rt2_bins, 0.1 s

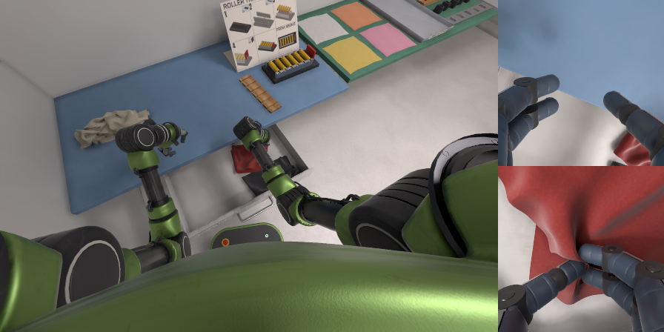R 546 -128 717, 9 1 -100, -10 99 0, 0, tips 0 -5 141, 12 7 144, -12 7 145. L 507 220 902, 24 9 -97, 63 -77 9, 39, tips 0 29 146, 12 -27 147, -12 -27 147. Base. Head -9 66. Camera 92 -8 1544, 40 -6 -91, -15 -99 0

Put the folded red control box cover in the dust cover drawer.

0 128 128 128 128 128 128 241 128 121 130 128 133 130 128 133 130 128 128 128 128 128 128 174 128 128 128 128 128 128 128 128 128 128 128 128 128 128
